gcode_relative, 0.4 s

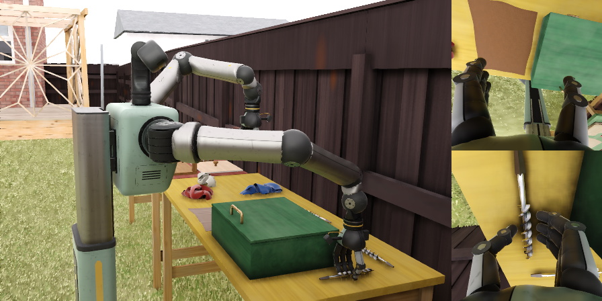R 622 -399 18, 1 -1 -100, 11 99 -1, 32, tips 0 -25 145, 23 25 146, 0 25 146, -23 25 146. L 542 141 337, 0 0 -100, 0 -100 0, 126, tips 0 76 145, 23 -74 147, 0 -74 147, -23 -74 147. Base. Camera -267 -1381 634, 41 90 -18, 91 -41 1

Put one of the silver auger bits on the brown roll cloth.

T1 G91 G1 X0.0 Y0.0 Z0.0 A0.0 B0.0 C0.0 S20.5
T1 M100 (thumb) 0.0 4.4 -0.1
T1 M100 (index) 0.0 -4.6 0.0
T1 M100 (middle) 0.0 -4.6 0.0
T1 M100 (ring) 0.0 -4.6 0.0
